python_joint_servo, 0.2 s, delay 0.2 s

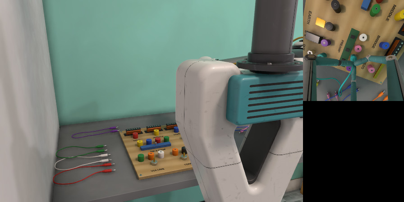R joints 96 48 -104 102 90 -78 61, 602 -247 44, -1 0 -100, 99 -12 -1, 2, tips 0 -7 166, 7 4 166, -6 4 167. Torso joints 334. Base. Camera -292 259 516, 91 -28 -31, -29 -96 -1
arm.servo_j([1.678, 0.835, -1.816, 1.783, 1.565, -1.370, 1.065])
arm.gripper.move(0.002)
arm.move_thumb(0.000, -0.007, 0.166)
arm.move_index(0.007, 0.004, 0.166)
arm.move_middle(-0.006, 0.004, 0.167)
torso.move(0.334)
base.move(0.000, 0.000, 0.000)

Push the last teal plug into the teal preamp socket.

arm.servo_j([1.676, 0.836, -1.817, 1.783, 1.565, -1.369, 1.065])
arm.gripper.move(0.027)
arm.move_thumb(0.000, 0.016, 0.149)
arm.move_index(-0.021, -0.012, 0.144)
arm.move_middle(0.022, -0.013, 0.144)
